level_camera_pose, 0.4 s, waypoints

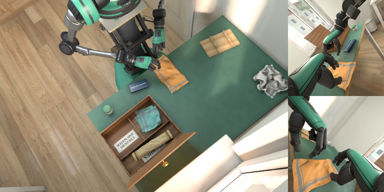R -88 1307 653, 53 84 -13, 83 -55 -14, 30, tips 15 24 124, 24 69 125, 6 69 125, -10 40 66, -21 39 59. L -71 1313 767, 6 94 -34, 17 33 93, 30, tips 15 -24 124, 24 -69 125, 6 -70 125, -10 -40 66, -22 -39 60. Base. Camera 2203, -11 93 34, 99 12 0
R478827413553584487583445486030t500500500i500500500m500500500r500500500l500500500 L482828442506594466517533593030t500500500i500500500m500500500r500500500l500500500 B500500500

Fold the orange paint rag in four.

R471832431553581473572441465034t500497500i500503500m500503500l501500500 L489832445511581443489558580034t500503500i500497500m500497500r500500499l501500500
